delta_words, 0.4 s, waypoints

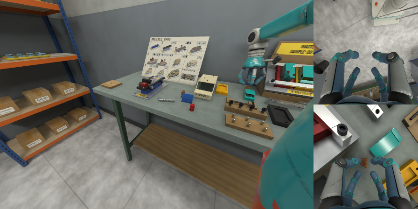R 497 197 536, 7 97 -22, -87 17 46, 35, tips 0 -24 123, 24 0 123, 0 24 123, -24 0 123. L -392 11 -60, 0 100 0, 98 0 -19, 44, tips 0 29 123, 29 0 123, 0 -28 123, -29 0 123. Base. Head -41 32. Camera 251, 0 53 85, 100 0 0

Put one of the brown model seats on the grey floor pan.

R down 21 close 13t500506500i492500500m500493500r508500500 L right 0 open 1t500500500i500500500m500499501r499500500 B500500500
